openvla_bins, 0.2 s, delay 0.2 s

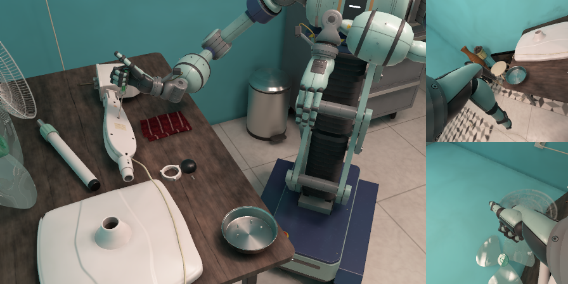R -305 -191 1359, -59 26 -76, -72 -59 36, 0, tips 68 94 79, 22 46 67, 5 46 67, -12 44 64. L 243 -89 1174, 0 77 64, 37 -59 71, 96, tips 15 12 123, 21 -106 124, 4 -106 125, -13 -107 122. Camera 982, 0 -77 -64

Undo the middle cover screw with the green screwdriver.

138 132 128 140 97 105 0 128 128 128 128 128 128 128 128 128 127 128 128 128 128 128 128 128 128 255 128 128 128 128 128 128 128 128 128 128 128 128
